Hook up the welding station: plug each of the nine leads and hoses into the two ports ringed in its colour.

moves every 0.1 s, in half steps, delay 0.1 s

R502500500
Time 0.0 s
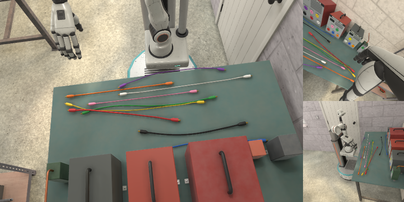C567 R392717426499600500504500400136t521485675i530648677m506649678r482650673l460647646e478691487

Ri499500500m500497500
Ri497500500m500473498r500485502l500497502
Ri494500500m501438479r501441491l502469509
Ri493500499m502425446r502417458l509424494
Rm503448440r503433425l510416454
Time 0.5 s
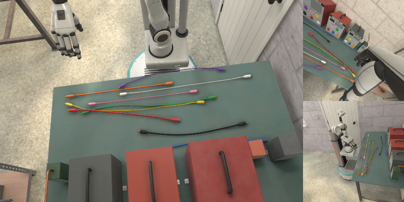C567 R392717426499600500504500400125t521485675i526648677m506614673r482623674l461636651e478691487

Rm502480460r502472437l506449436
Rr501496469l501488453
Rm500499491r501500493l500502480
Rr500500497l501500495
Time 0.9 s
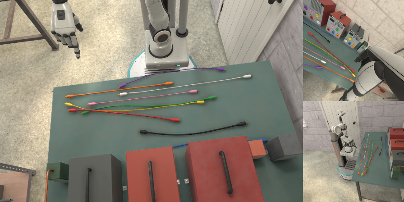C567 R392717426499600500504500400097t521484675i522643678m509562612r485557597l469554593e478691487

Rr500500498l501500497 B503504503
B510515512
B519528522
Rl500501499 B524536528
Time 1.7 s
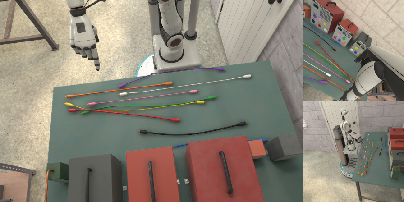C567 R418717407499600500513500401097t521484675i522643678m509562606r486557594l469555585e497691476

R494498505
hold
hold
hold
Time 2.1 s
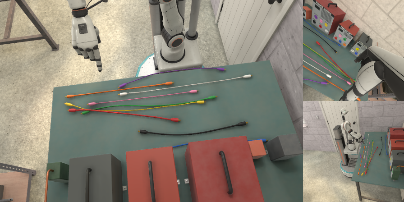C567 R419717407499600500513500401097t521484675i522643678m509562606r486557594l469556585e498691475

hold
R520506494500500498500t500501500i500501500
R541516486t500506501i500495500
R564522476502500496500t500511501i500490500
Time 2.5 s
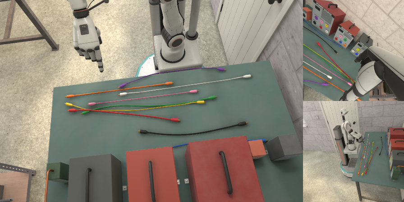C567 R423719405500600500513500401094t522487676i522642678m509562606r486557594l469556585e502691476

R579528470501498494500t500515501i500488500
R589532467501498494500t500513501i500489500
R593534467499500492500t500512500i500488500
R595534466499500492500t500512500i500489500
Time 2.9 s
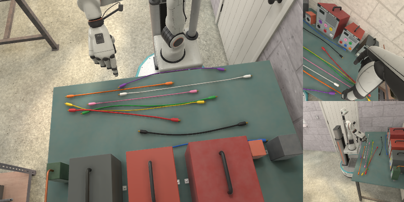C567 R439725399504600501514501401071t522502677i522627678m509562606r486557594l469556585e510691480

R595536466501498492500t500510500i500489500
R597536466501498490500t500510500i500489494
R593536467499498490500t500509498i500488487
R593534465499500492500t500509494i502488480
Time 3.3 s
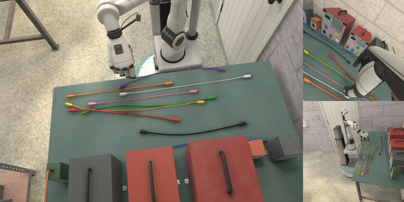C567 R460733392511599503515501401049t522516677i522610674m509562606r486557594l469556585e518691487

R593534465499500492500t500509488i502490485
R595536466499498490500t501509484i502491493
R595536466499498490500t500504491i500497499
R593536465499500490500t501506491i500497500
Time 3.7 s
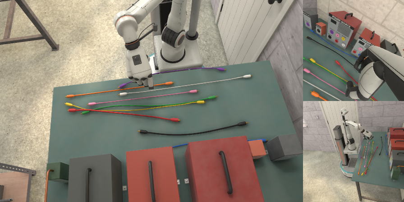C567 R484742383517598504517501401028t523530661i524596657m509562606r486557594l469556585e521693496

R593536465499500490500t501508495i500499499
R593536467499500490500t500503500i501495498m500500498r500500499l501500498
R593536467499500490500t500497499i500499500m500500499r500501500l501500500
R593536465499500490500t501500498r500501500
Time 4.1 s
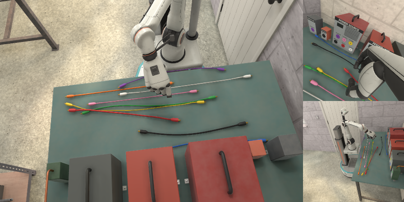C567 R502749376523597505517501401022t523534658i525593656m509562605r486557593l470556584e519693499

R593536465499498490500t501502497m500500501r500500501
R593536465499498490500t501504499
R593536465499500490500t500504500
R593536465499500490500t500503500
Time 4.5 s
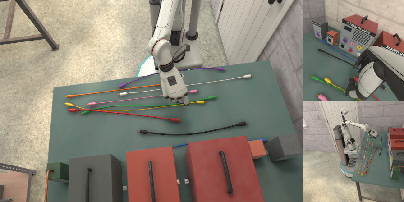C567 R523757369529596507519502402021t524536655i524595657m509561605r486557594l470556585e514692497

R593536465497500490500
R593536465497500490500
R593536467499500490500
R593536465499502490500
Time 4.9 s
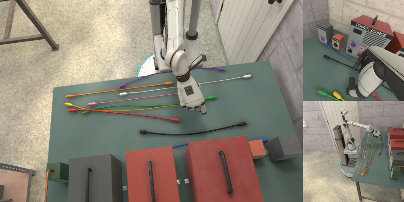C567 R544765361534594508520501402019t524538655i524595657m509561605r486557594l470556585e510691491

R593538465499502490500
R593536465499500490500
R591534465499500490500
R589536465499500490500
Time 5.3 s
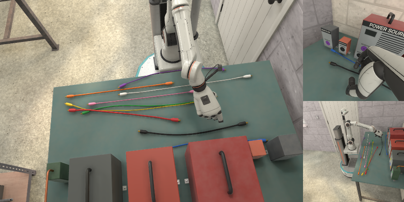C567 R565773353540591509520501402019t524538655i524595657m509561605r486557594l470556585e510691479

R583538466499500490500
R569538471499500492500
R552538479499502494500
R527536489497502494500
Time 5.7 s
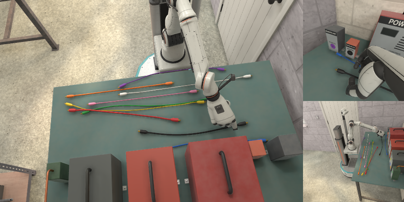C567 R582782347544589511521501402019t524538655i524595657m509562605r486557594l470556585e514692466

R510530495
R500514498
R498504498
hold
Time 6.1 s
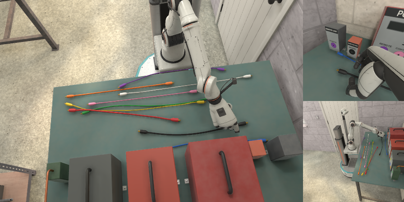C567 R585787346546588510521500402019t524538655i524595657m509561605r486557594l470556585e516693462

hold
R498498502
hold
R506502501
R522508500500500502500
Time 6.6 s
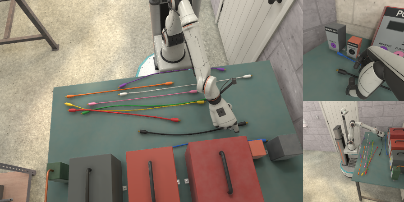C567 R585788346546588509521500402019t524538655i524595657m509561605r486557594l470556585e516693461

R538518498498498504500
R550526497497498506500
R550534499t500505500i500494500
R542538500498498502500t500510500i501489500
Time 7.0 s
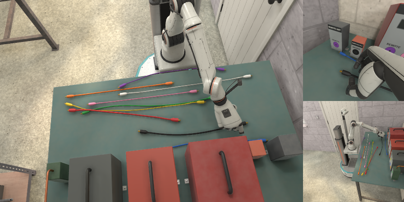C567 R594793345543590509522500402018t524538655i524594657m509561605r486557594l470556585e520694457

R526536499498498502500t500501499i500498499r500500499l500500499
R510528501t501504498i501496498m500500497r500500497l500500497
R500518502t500499500i500496500m500501500r500500499l501500500
Rt500502501i500496501m500500501r500500501l500500501
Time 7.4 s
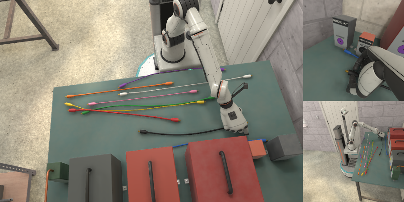C567 R599800345541591509523500403008t524545654i525587656m509562604r486557592l470556583e522696453

Rt500503501i500502501
Rt500501500i500499500
Rt500503498i501495498m500500499r500500498l501500499
Rt500501500i500497500m500501500r500501500l501500500
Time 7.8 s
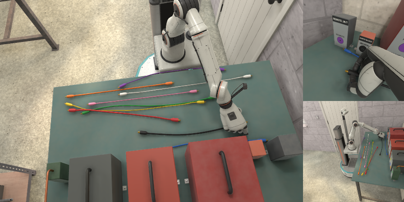C567 R599801345541591509523499403006t525547655i525587657m509561605r486557594l469556585e522696453

Rt500504500i500495500r500500501
Rt500501499i500498499m500500501r500500501
Rt500506497i501494496m500500497r500500497l500500497
Rt501510495i502490494m500500495r500500496l501500496
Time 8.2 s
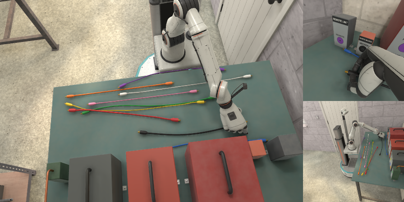C567 R599801345541591509522499403004t524548654i525583657m509562605r486557594l470556585e522696453

Rt501511495i502490495r500500496
Rt501513495i502489495m500500495r500500496l501501496
Rm500500496r500500496
Rm500500496r500501496l501501497
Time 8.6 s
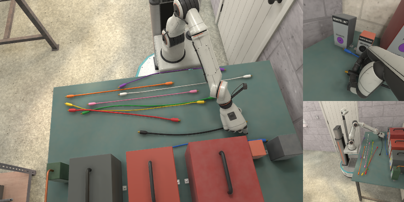C567 R599801345541591509522499403003t524548654i526583656m509562599r486557589l470556580e522696453

Ri502488494m500500496r500501496l500501497
hold
Rm500500496r499501496l500501497
R498498502
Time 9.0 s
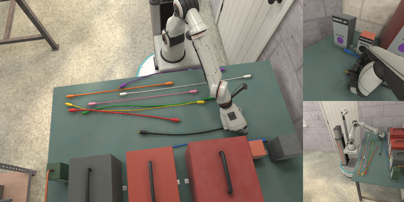C567 R599801345541591509522499403003t524548655i525583657m509562593r486558584l470558576e522696453

R498496502m500501497r499501497l500501497
hold
R498498502m500502498r500502499l500501499
R498498502
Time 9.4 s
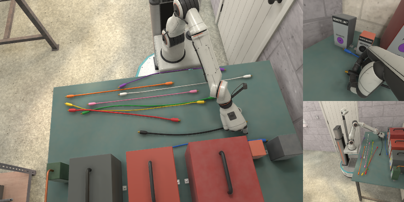C567 R599801345541591509522499403004t524548655i525583657m509564590r486559580l469559572e522696453

R498494502r500502499
R498476502500504500500
R498456502500510500500
R498450502502512500500
R498454504504514500500
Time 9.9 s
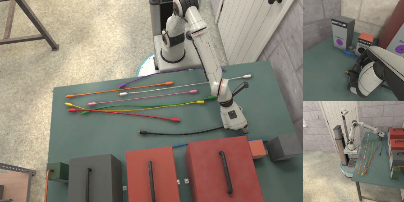C567 R599796345542590508519499402004t524548655i525583657m509564589r486561580l469559572e521695456

R498458504506514499500
R500456504506516499500
R498444504510522499500
R499432506512528499500
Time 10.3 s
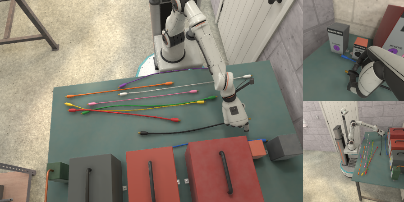C567 R599787345544590506507503400004t524548655i525583657m509564589r486561580l469559572e520693460

R499430506514532499500
R499432506514534499500
R499438508514534497500
R499442510512534495500
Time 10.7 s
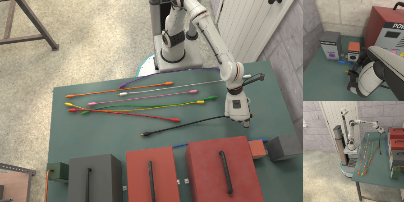C567 R599772346547588504484513402004t524548655i525583657m509564589r486561580l469559572e519692465

R499452512510534495500
R500458516510534495500
R500466520508536495500
R500476522506536495500
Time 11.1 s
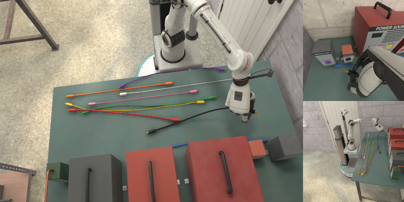C567 R599761348551586497460521411004t524548655i525583657m509564589r486561580l469559572e518692468

R499488528504536498500
R499500530502536498500
R499510530498536500500
R501520528496536502500
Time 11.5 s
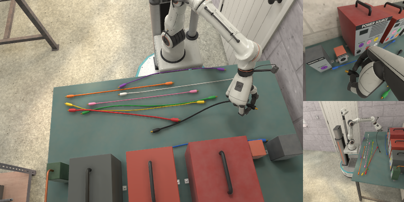C567 R599758353552584484437525426004t524548655i525583657m509564589r486561580l469559572e518691471

R501528526494534505500
R500538522495534507500
R500546518493534509500
R501554514493534513500
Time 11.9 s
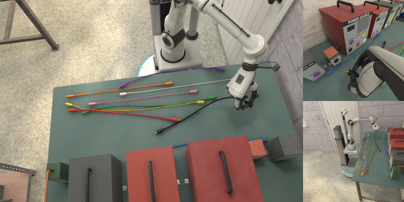C567 R598763357544584467419520444004t523548655i525583657m509564589r486561580l469559572e520692470

R503558508493534515500
R504562500493532515500
R504564481493532515500
R506562461495532513500
